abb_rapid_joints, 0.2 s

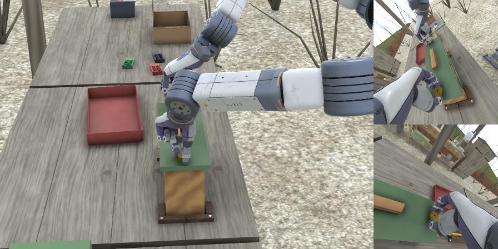R joints 113 29 -125 102 65 -63 99, 608 -143 165, 0 0 -100, 96 -29 0, 19, tips 16 30 124, 24 64 125, 6 64 125, -9 40 58, -21 40 53. L joints 101 38 -114 76 135 -52 -59, 615 149 165, 0 0 -100, -18 98 0, 18, tips 16 -30 123, 24 -65 125, 5 -62 124, -10 -41 59, -21 -41 53. Torso joints 727. Base. Camera 679 1350 850, -5 -89 -45, -100 7 -1
T_ROB_R: MoveAbsJ [112.9,29.3,-125.3,102.3,64.6,-63.4,98.8], vmax, fine, tool0;
T_ROB_R: g_MoveTo 19.4;
T_ROB_R: Set_thumb [15.8,29.5,123.7];
T_ROB_R: Set_index [24.1,63.8,125.4];
T_ROB_R: Set_middle [6.4,64.0,124.8];
T_ROB_R: Set_ring [-9.5,40.1,58.1];
T_ROB_R: Set_little [-21.2,40.4,52.7];
T_ROB_L: MoveAbsJ [101.4,37.5,-114.3,76.4,135.5,-52.2,-59.0], vmax, fine, tool0;
T_ROB_L: g_MoveTo 18.5;
T_ROB_L: Set_thumb [15.7,-29.8,123.4];
T_ROB_L: Set_index [23.7,-64.7,124.9];
T_ROB_L: Set_middle [5.4,-61.8,124.1];
T_ROB_L: Set_ring [-9.6,-40.8,58.9];
T_ROB_L: Set_little [-21.4,-40.5,53.5];
Set_torso [726.9];
Set_base [0.0,0.0,0.0];

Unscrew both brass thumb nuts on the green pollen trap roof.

T_ROB_R: MoveAbsJ [113.8,35.6,-126.8,103.4,65.1,-46.8,74.3], vmax, fine, tool0;
T_ROB_R: g_MoveTo 4.4;
T_ROB_R: Set_thumb [16.7,47.1,117.9];
T_ROB_R: Set_index [22.6,55.0,122.9];
T_ROB_R: Set_middle [6.3,56.2,121.7];
T_ROB_R: Set_ring [-10.4,40.9,57.4];
T_ROB_R: Set_little [-21.1,40.4,52.7];
T_ROB_L: MoveAbsJ [111.6,38.5,-128.0,89.1,125.5,-31.6,-25.9], vmax, fine, tool0;
T_ROB_L: g_MoveTo 3.7;
T_ROB_L: Set_thumb [18.1,-45.5,118.3];
T_ROB_L: Set_index [21.9,-55.9,122.8];
T_ROB_L: Set_middle [5.4,-56.0,121.7];
T_ROB_L: Set_ring [-9.6,-41.5,57.4];
T_ROB_L: Set_little [-21.3,-40.7,52.3];
Set_base [0.0,-0.1,0.0];
